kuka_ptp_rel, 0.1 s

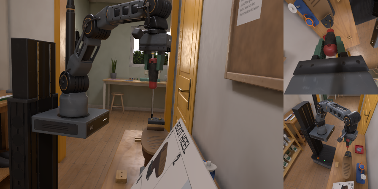R joints 32 30 59 0 90 70, 505 -278 375, 1 -1 -100, -98 20 -1, 31. Torso joints 505. Base. Camera 637 -1035 390, -21 97 -14, 97 22 5

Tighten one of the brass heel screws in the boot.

PTP_REL {A1 -0.04, A2 0.15, A3 -0.23, A4 -0.16, A5 0.17, A6 -11.26}
GRIP(21.3)
